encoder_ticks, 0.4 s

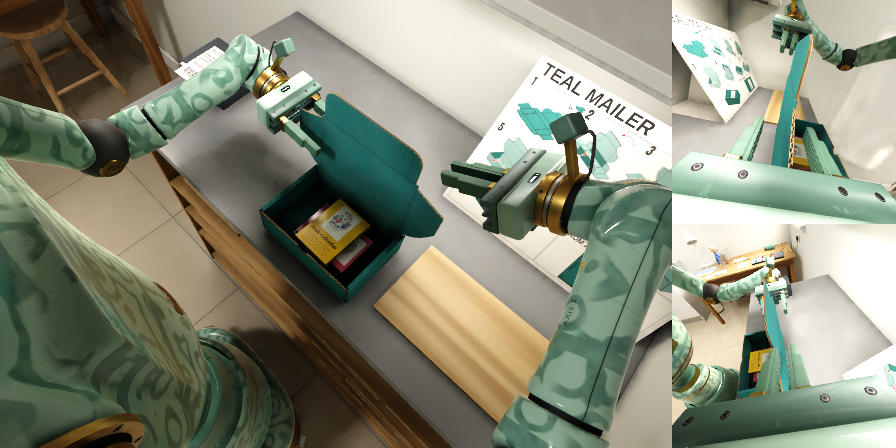R joints 53 37 -30 82 138 -103 149, 525 -167 253, -1 87 -50, 100 1 0, 13. L joints 30 9 -9 78 124 -101 134, 500 52 158, 2 -99 -14, -100 -2 0, 55. Torso joints 386. Base. Camera 180 -263 675, 36 31 -88, 71 -70 4
2647,2467,1707,2976,3620,877,3746,13,2389,2151,1944,2934,3455,904,3572,55,386,0,0,2048

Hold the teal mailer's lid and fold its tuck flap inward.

2647,2468,1707,2979,3620,878,3747,6,2390,2151,1944,2934,3455,904,3571,55,386,0,0,2048
